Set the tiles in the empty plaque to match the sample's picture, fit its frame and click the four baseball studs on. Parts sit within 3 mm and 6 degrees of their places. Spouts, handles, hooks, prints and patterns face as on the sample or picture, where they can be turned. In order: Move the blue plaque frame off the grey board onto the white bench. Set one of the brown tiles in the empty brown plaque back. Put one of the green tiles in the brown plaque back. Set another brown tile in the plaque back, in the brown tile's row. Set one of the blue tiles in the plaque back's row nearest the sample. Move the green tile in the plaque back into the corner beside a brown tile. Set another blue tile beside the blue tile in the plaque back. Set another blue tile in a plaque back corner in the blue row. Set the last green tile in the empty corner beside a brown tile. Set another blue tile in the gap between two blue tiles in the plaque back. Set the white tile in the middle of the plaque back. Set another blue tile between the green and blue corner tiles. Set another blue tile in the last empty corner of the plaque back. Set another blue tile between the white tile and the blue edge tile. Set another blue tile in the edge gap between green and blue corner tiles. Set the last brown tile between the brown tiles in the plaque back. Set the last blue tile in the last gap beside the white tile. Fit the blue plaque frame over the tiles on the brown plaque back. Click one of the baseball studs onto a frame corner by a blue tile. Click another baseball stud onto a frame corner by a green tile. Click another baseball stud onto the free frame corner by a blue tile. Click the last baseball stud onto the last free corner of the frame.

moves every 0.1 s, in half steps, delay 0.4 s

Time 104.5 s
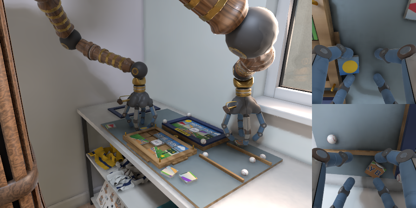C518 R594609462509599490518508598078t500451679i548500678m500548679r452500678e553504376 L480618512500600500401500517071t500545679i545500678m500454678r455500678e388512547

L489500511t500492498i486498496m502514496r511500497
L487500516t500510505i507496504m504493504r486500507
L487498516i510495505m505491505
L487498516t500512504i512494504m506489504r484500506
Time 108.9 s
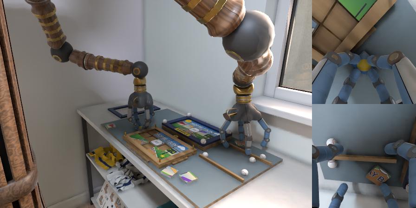C518 R595615458510599489518509598125t500428679i572500678m500572679r428500679e552506376 L482617510501600501417502444028t500523677i525501679m500475678r475501678e381527532

R499486493 Lt500491495i482499491m500517491r518500491
R500476497t500503500i497500500m500497500r503500500
R500470500t500509500i491500500m500492500r509500500 Lt500489494i480499489m500519490r520499489
R499470499t500512500i488500500m500488500r512500500e511484500 Lt500488494i479499489m500520489r521499489
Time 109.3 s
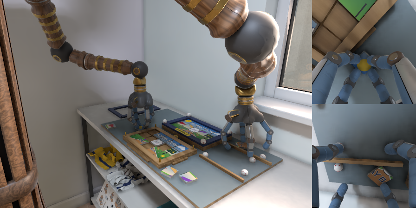C518 R595615454510599489518509598125t500428679i572500678m500573679r428500679e552506372 L482617510501600501417502444028t500523678i525501679m500476678r475500679e381527532

R499474499t500503500i496500500m500495500r504500500 Lt500487493i478499488m500521488r522499488
R499482499t500510498i485500498m500484498r515500498 Li477499487m500522487r523500487
Rt500502500i497500500m500497500r503500500 Lt500486492i476499486m500523486r524500486
Rt500506499i492500499m500492499r508500499 Lt500485492i475499486m500524486r525500486
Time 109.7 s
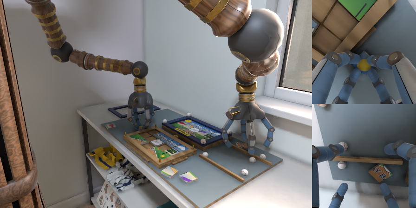C518 R595611454510599489518509598120t500431679i570500678m500570679r431500679e553505369 L482617510501600501417501444027t500523678i525501679m500476678r475501679e381527532

Rt500498501i503500501m500503501r497500501 Lt500484491i474499485m500525485r526500485
Li473499484m500526484r527500484
Rt500498501 Lt500483490i472499483m500527483r528500483
Lt500482489i471499482m500528482r529500482
